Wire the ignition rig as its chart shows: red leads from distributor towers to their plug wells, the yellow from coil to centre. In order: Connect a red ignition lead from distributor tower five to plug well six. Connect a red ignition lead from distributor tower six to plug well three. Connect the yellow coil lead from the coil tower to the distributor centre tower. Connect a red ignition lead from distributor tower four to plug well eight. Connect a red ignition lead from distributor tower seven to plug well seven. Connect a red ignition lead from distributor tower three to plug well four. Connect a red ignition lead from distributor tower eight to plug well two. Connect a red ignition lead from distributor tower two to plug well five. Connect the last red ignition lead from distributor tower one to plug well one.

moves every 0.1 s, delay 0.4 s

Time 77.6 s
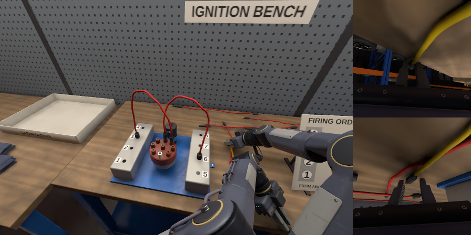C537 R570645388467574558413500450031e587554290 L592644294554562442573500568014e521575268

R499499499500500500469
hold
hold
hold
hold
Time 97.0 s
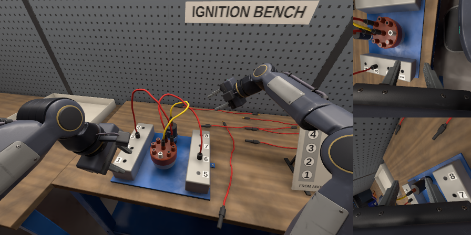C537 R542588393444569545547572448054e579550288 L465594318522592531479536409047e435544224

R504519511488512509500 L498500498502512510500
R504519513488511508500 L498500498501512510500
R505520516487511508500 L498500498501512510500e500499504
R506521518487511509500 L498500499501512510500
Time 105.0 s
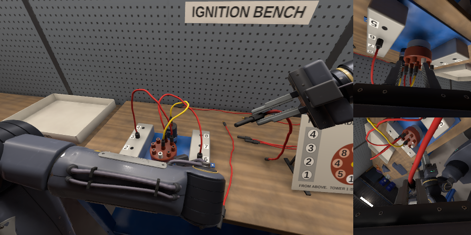C537 R545550316424562519535564431013e579544233 L503603321484570570404506472041e436546285

R503499498 B495468457
B494463450
L502499499 B494467456
B496479472
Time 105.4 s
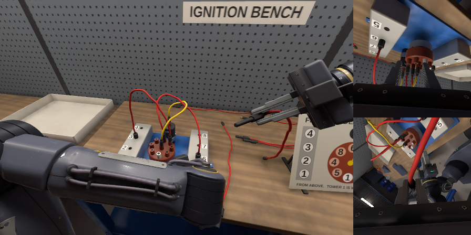C537 R546550316424562519535563431013e579544234 L504603321484570570404506472041e436546285

hold
hold
L497500500
hold
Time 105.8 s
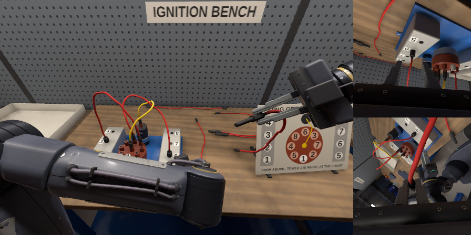C537 R545550316424562519534564431013e577544234 L503602321484570570404505472041e433546285

hold
hold
hold
R499503491502498498500 L501500499
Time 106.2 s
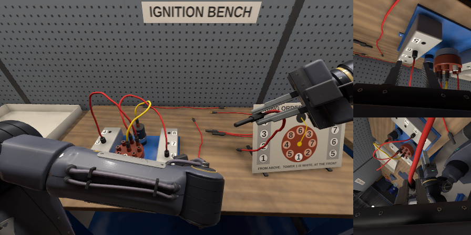C537 R545550316424562519535564431013e579544233 L503602321484570570404506472041e436546285

R500509483503495495500 L504500499501500500500
R503517472505491492500 L508501500
R506525465507488490500 L512502501501499500500
R511531464507486489500 L515502501501498500500
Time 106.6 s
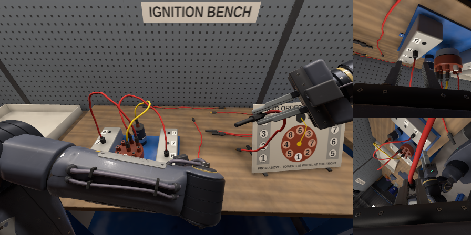C537 R545551315424563519536564432013e579544232 L503603321484570570404506472041e436546285

R516537466506485488500 L517503502501498500500
R522541470506485487500 L519503504500498499500
R526542473505485488500 L519502505500498499500
R530543475504486488500 L521502506500498500500
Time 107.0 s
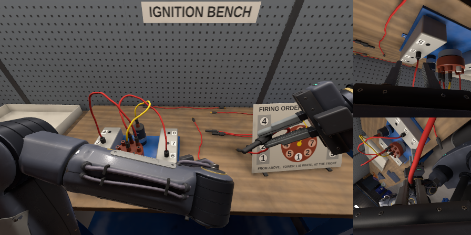C537 R547559304429569515551564443013e578546225 L507603322483569570404506471041e440546288

R533544477504486488500 L523503507500497500500
R536544479504486488500 L524503508499497499500e526503504
R538543480503485488500 L525503509499498499500
R539540481503485488500 L526502511499498499500
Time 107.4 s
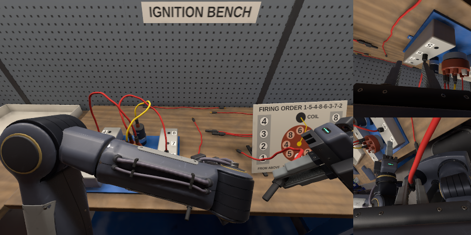C537 R559579291441580506573557463013e577551214 L516604324481569570405506468041e452549295

R542538482502485488500 L527504513498497499500
R544534482502485488500 L529505514497497499500
R544531482501485488500 L531506515497497499500e533510501
R543525482501484487500 L532508517497496499500e534511500
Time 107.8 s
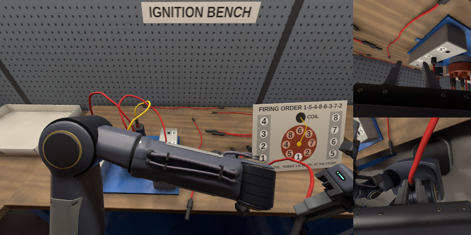C537 R572595284452588500586547480013e578553210 L525606328479570568407506465041e460550297

R542520481500484487500 L532509518497496499500e535516504
R540513481500484487500 L532511519496497499500e535521507
R538508480499484488500 L531512518496497499500e534524506
R536502480498484488500 L529514518496496499500
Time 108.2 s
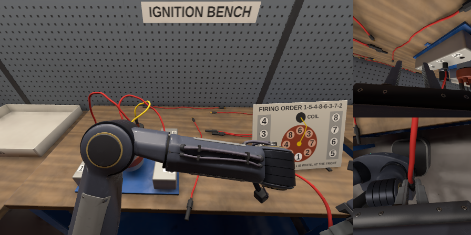C537 R591609276467594493594533501013e580555208 L538608334476573564409506459041e473555300

R532499480497484488500 L526515516495496498500
R529497479497484488500 L523517515494495498500
R526496479496484489500e491501494 L518518511495496498500
R523496477495486490500e488500494 L512520507495496499500
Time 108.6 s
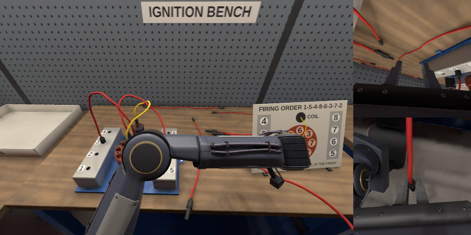C537 R607615268485598487596517524013e582558205 L552613342473577558411504454041e487563302

R520496477495488492500e491503491 L507520504495497499500
R515498480497492495500e490502492 L504516502497498499500
R511499484499497497500e487497498 L501511501499499499500
R504499491e490496500 L499505500
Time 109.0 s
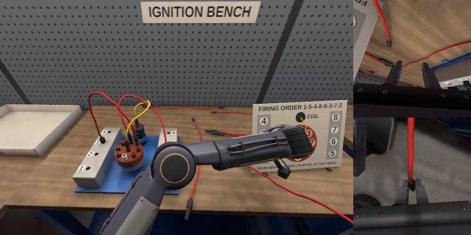C537 R620614260505598481589504545013e581560202 L561621348471582549415501448041e500574303

Re496498501
hold
hold
hold
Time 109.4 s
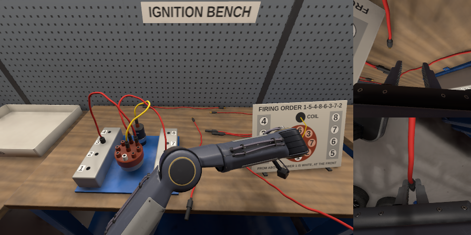C537 R626613252513597478585500553013e576560199 L562627349470584545416500445041e503579304

hold
hold
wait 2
R499499499500499500500
R497499498500500500500 L499499498
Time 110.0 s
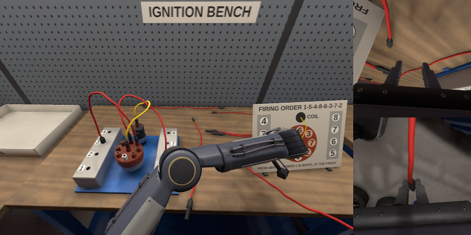C537 R626613252514597478585500553013e575560199 L563627349471584545416500445041e503579305

R491500496500501500500 L499499496501502500500
R483500492500503500500 L499498492502504501500
R475500487499504499500 L499497489503506501500
R470501485499505499500e471501490 L499497485503507501500
